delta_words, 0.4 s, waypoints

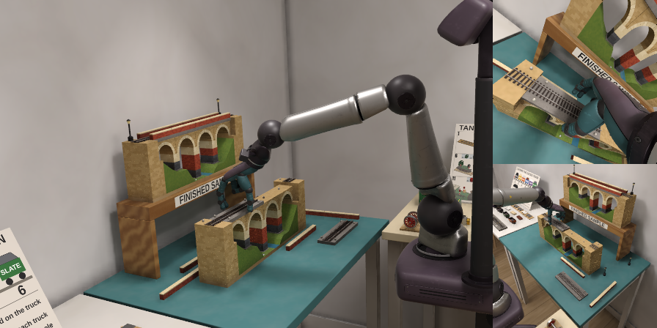R -57 466 1488, -1 100 0, -86 -1 51, 69, tips 15 4 124, 24 88 125, 6 88 125, -10 40 61, -22 39 54. Camera 643, -1 23 97, 100 6 0

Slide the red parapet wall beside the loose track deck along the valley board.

R right 46 up 30 away 7 cw 9 close 38t500519500i500479500m500481500r500500505l501500505
